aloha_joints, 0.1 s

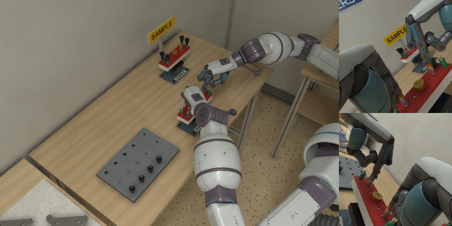R joints 113 27 -65 116 56 -54 32, 681 195 174, 24 39 -89, 46 76 46, 0, tips 29 55 100, 26 61 154, 9 55 93. L joints -15 91 62 132 65 -39 37, 662 314 173, 43 -17 -89, -83 32 -46, 0, tips 30 -54 100, 26 -61 154, 8 -54 93. Torso joints 284. Camera 92 997 1123, 47 -47 -75, -71 -71 0
[-0.262, 1.596, 1.075, 2.311, 1.136, -0.689, 0.646, 0.00, 0.030, -0.054, 0.100, 0.026, -0.061, 0.154, 0.008, -0.054, 0.093, 1.969, 0.467, -1.142, 2.025, 0.984, -0.948, 0.555, 0.00, 0.029, 0.055, 0.100, 0.026, 0.061, 0.154, 0.009, 0.055, 0.093, 0.284]

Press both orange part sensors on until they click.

[-0.270, 1.601, 1.066, 2.306, 1.129, -0.683, 0.649, 0.00, 0.029, -0.055, 0.099, 0.026, -0.058, 0.153, 0.009, -0.055, 0.093, 1.965, 0.464, -1.149, 2.017, 0.983, -0.946, 0.550, 0.00, 0.030, 0.055, 0.101, 0.026, 0.057, 0.153, 0.008, 0.054, 0.093, 0.283]
